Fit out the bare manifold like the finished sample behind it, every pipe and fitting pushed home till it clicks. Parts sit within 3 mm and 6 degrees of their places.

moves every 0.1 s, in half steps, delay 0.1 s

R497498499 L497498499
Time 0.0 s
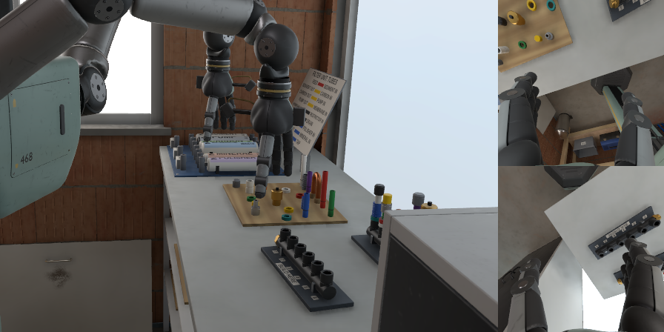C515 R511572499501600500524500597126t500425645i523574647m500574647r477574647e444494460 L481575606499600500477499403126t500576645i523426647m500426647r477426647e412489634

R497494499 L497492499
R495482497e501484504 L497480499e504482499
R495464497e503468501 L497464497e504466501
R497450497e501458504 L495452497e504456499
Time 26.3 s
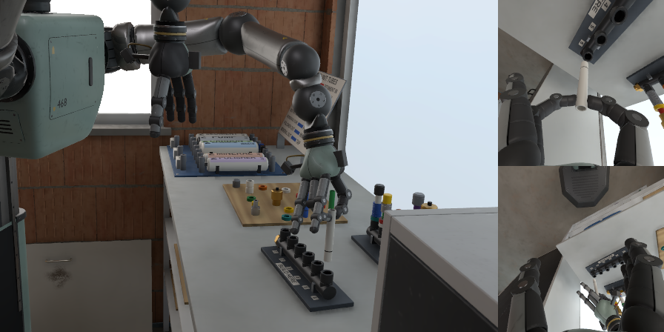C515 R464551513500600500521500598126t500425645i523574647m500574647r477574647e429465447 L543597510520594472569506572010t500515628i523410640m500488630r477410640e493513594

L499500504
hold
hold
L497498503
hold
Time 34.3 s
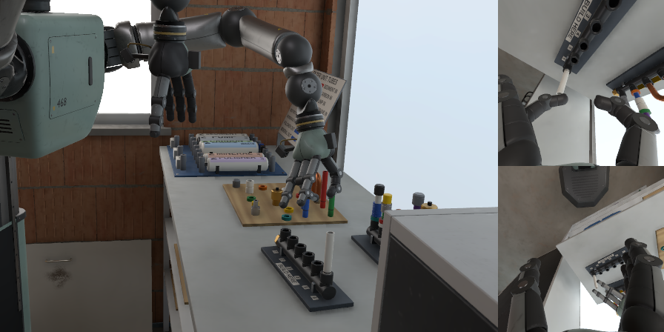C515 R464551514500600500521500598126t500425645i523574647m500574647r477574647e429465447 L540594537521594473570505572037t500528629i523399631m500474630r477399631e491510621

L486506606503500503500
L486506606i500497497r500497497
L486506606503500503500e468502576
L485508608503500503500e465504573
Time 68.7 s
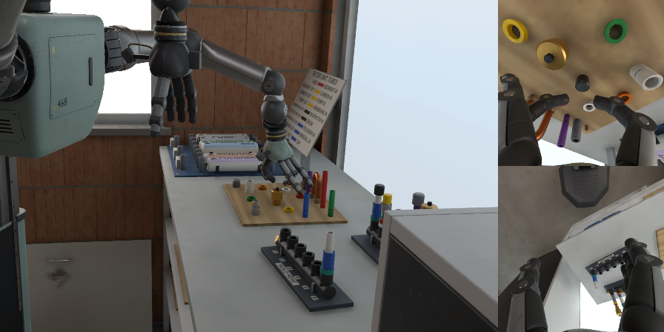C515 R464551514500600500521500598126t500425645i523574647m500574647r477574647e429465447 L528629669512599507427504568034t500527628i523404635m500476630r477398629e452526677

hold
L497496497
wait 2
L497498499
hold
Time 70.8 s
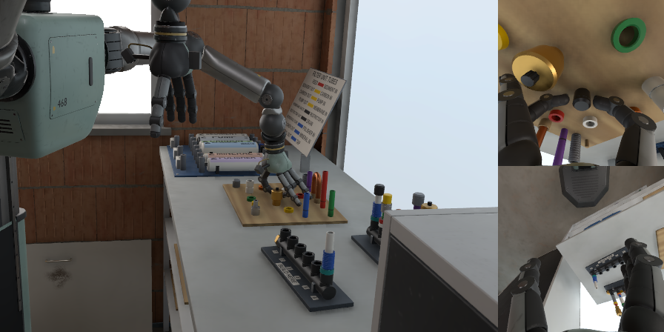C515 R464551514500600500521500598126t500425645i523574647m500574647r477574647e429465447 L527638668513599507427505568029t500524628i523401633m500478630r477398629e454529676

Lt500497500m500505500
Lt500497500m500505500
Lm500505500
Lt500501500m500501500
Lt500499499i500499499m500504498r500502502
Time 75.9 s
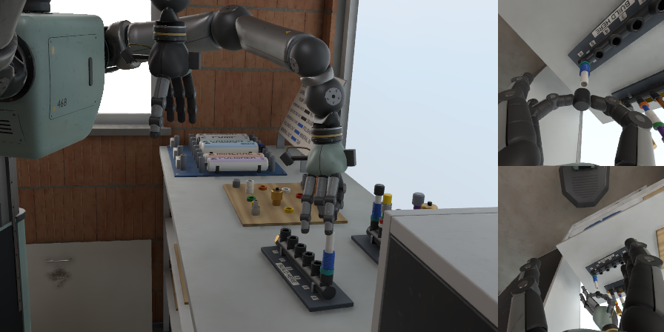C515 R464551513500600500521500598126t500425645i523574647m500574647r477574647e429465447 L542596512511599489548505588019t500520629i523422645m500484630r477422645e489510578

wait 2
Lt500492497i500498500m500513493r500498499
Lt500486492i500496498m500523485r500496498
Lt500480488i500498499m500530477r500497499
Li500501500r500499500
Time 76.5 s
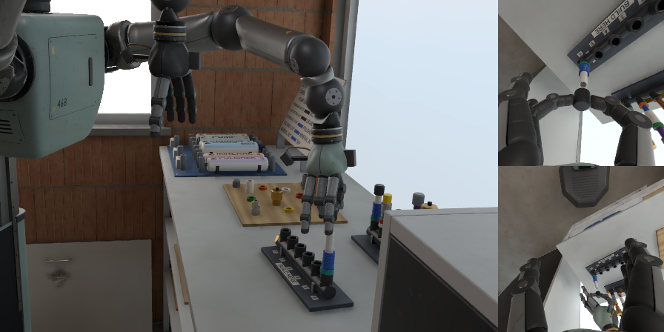C515 R464551513500600500521500598126t500425645i523574647m500574647r477574647e429465447 L542596512511599489548505588019t500520628i523420644m500484630r477420644e489510578

Lt500479487m500531476r500502501
Li500502501
L496500501r500502501
L498508501
L500516500503502501500
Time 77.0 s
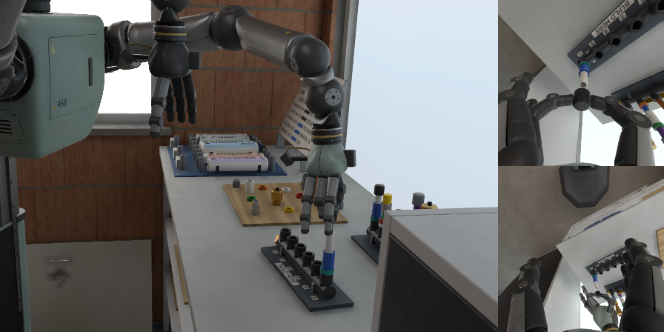C515 R464551513500600500521500598126t500425645i523574647m500574647r477574647e429465447 L542597512511599489548505588018t500520629i523422645m500484630r477421645e490510578

L501522502
L498524501502500499500
L499522503
L497516503
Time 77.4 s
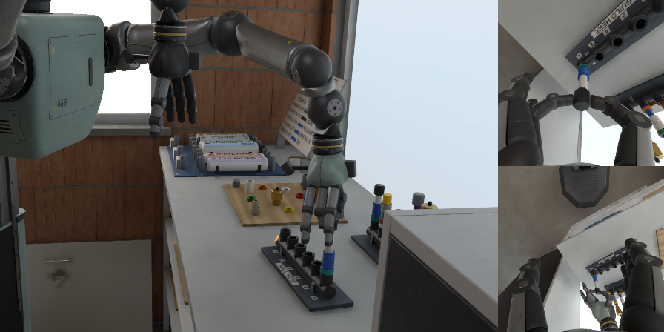C515 R464551513500600500521500598126t500425645i523574647m500574647r477574647e429465447 L543601511511599490548503588018t500520629i523422645m500484630r477422645e489513576

L497512503
L497510503
hold
L496502501
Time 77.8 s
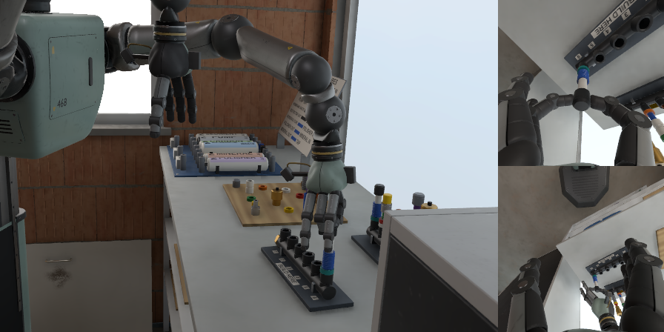C515 R464551513500600500521500598126t500425645i523574647m500574647r477574647e429465447 L543604512511599490548503588018t500520629i523422645m500484630r477422645e490515576

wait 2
L497508503t500489494m500518490
L497512503t500501500m500501500
Lm500500501
hold
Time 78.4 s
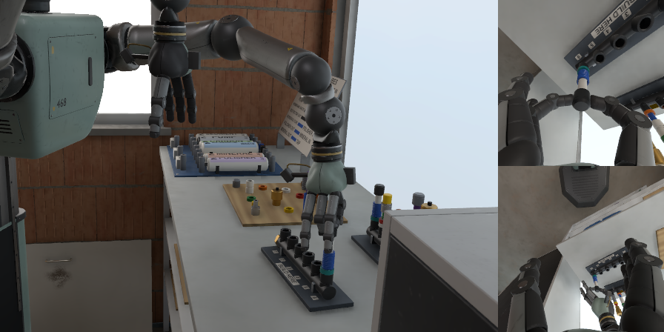C515 R464551513500600500521500598126t500425645i523574647m500574647r477574647e429465447 L543604512511599490548504588019t500520628i523422645m500484630r477422645e490515576

Lt500501500m500499500
Lt500501500
Lt500505500i500498499m500496499r500498499
L496496501t500507501i500488493m500493500r500488493
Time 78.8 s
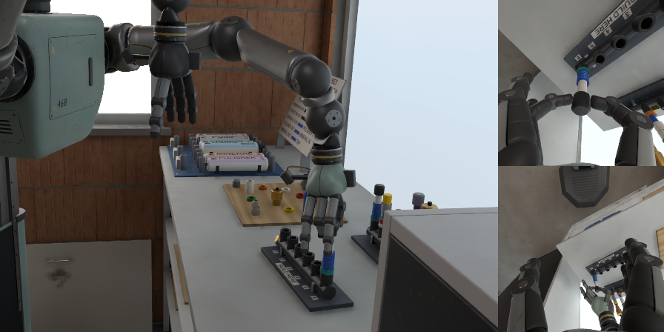C515 R464551513500600500521500598126t500425645i523574647m500574647r477574647e429465447 L543606512511599490548503588023t500522628i523422645m500481631r477422645e490516576

L498490501t500505501i500483491m500494500r500486492
L498482501t500501500i500484490m500497500r500486492
L496476501t500499500i500488491r500489492
L497472503498500501500i500493494r500490492
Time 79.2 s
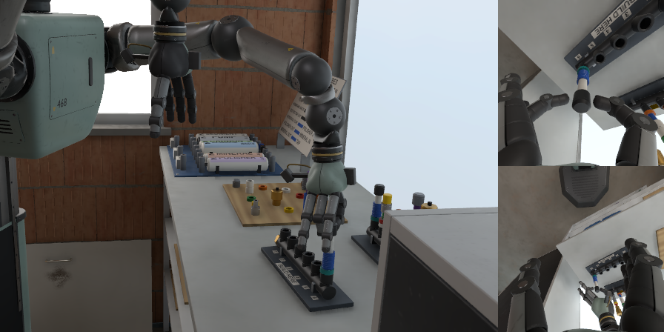C515 R464551513500600500521500598126t500425645i523574647m500574647r477574647e429465447 L543603511511599490548503588033t500526629i523405636m500476631r477407636e490514576

L497478503i500491492
L496486501499500503500i500493494r500495496
Li500496496
Li500497497
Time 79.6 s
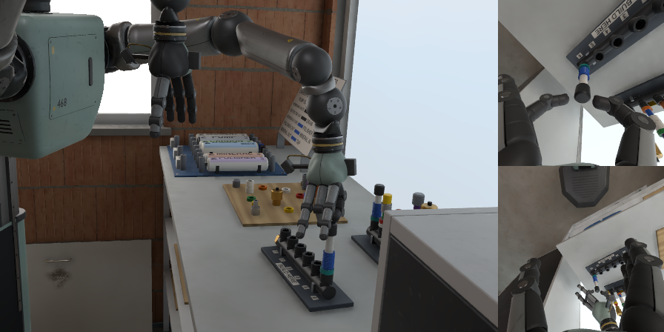C515 R464551513500600500521500598126t500425645i523574647m500574647r477574647e429465447 L543599511510599489548505588032t500525629i523399631m500476630r477398630e489513576

L497498503
hold
Li500497498
hold
hold
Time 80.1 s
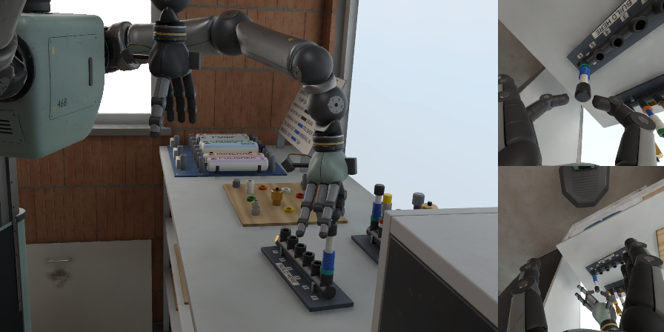C515 R464551513500600500521500598126t500425645i523574647m500574647r477574647e429465447 L542599511509599489548505588032t500525629i523399631m500476630r477398629e489513576

L496494501
L496490501499500498500
L497488503
L497490503
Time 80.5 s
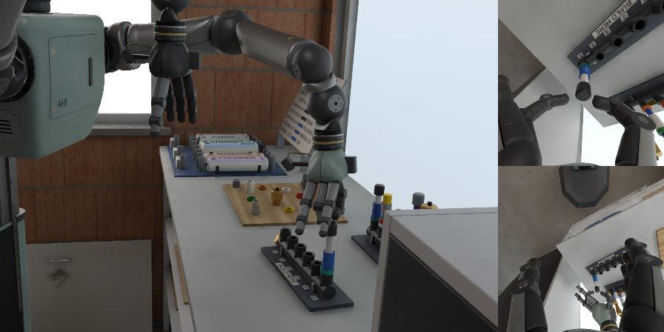C515 R464551513500600500521500598126t500425645i523574647m500574647r477574647e429465447 L542598511510599489548505587032t500525629i523398629m500476630r477398629e489512577

hold
hold
hold
Lt500497500m500503500
Lt500495500m500505500
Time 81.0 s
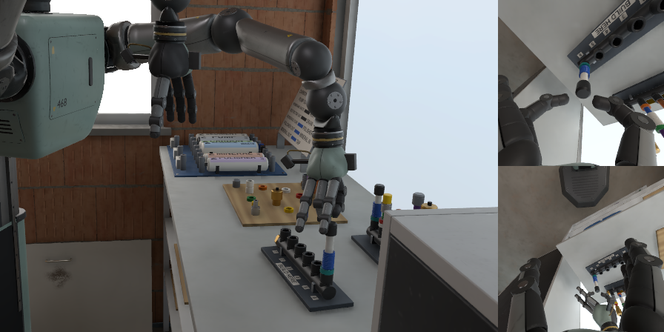C515 R464551513500600500521500598126t500425645i523574647m500574647r477574647e429465447 L542597511510599489548505587031t500525629i523398629m500476630r477398629e489511577

Lm500505500
Lm500505500
Lt500498500m500505500
Lt500498500m500505500
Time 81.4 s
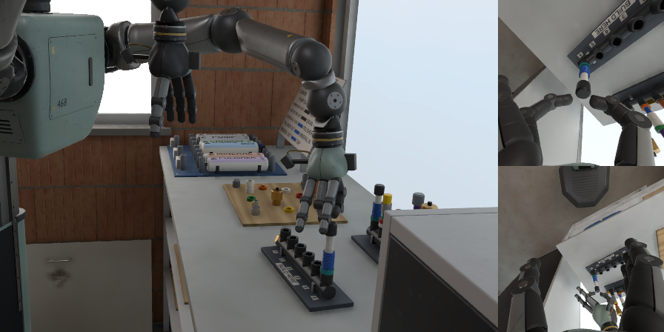C515 R464551513500600500521500598126t500425645i523574647m500574647r477574647e429465447 L542597511510599489548505587021t500521629i523398629m500482630r477398629e489511577

Lt500497500m500505500
Lt500496500m500505500
Lt500496500m500505500
Lt500496500m500505500
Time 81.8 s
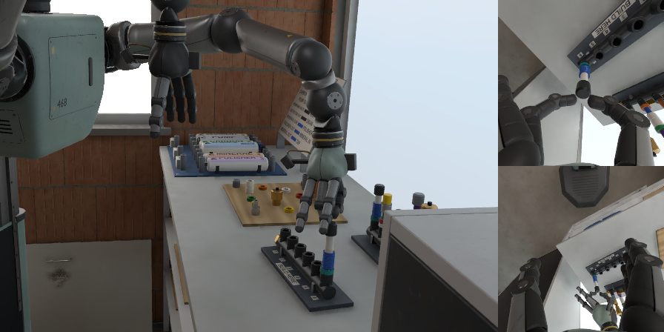C515 R464551513500600500521500598126t500425645i523574647m500574647r477574647e429465447 L542597511510599489548505587012t500518629i523398629m500488631r477398629e489511577

Lt500496500m500505500
Lt500496499m500505500
Lt500495499m500505500
Lt500495500
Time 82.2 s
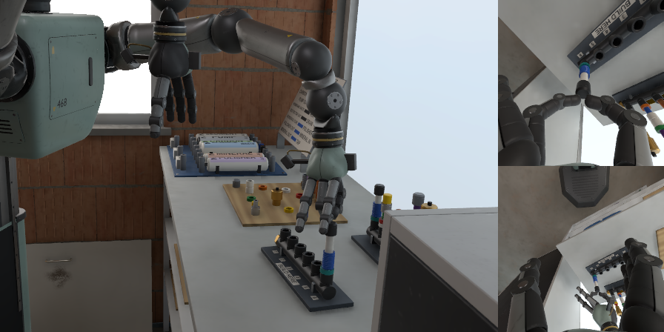C515 R464551513500600500521500598126t500425645i523574647m500574647r477574647e429465447 L542597511510599489548505588002t500513629i523398629m500494631r477398629e489511577

Lt500496500
Lt500495500
L499500503t500495500
L499504503t500498498i500501501m500505497
L496526501i500505504m500505497r500504504
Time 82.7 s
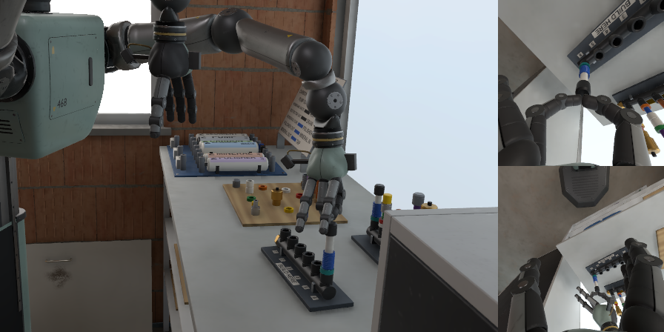C515 R464551513500600500521500598126t500425645i523574647m500574647r477574647e429465447 L543598511510599489548505588000t500509630i523398629m500494631r477398629e489512577

L498562501t500499498i500506505r500505505e503534489
L498568501t500495497i500506505m500510494r500506505
L497550503t500487493i500506505m500522485r500503503
Lt500480488i500506505m500531475r500504503
